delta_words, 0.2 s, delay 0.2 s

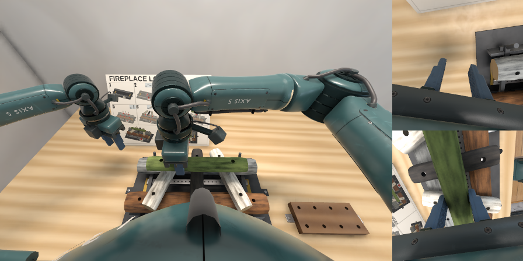R -40 338 207, 0 100 0, -1 0 -100, 37. L -278 394 317, -1 100 0, 93 1 -37, 40. Base. Head 2 46. Camera 527, 0 72 70, 100 0 0

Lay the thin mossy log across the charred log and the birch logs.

R down 14 away 1 close 37 B500500500
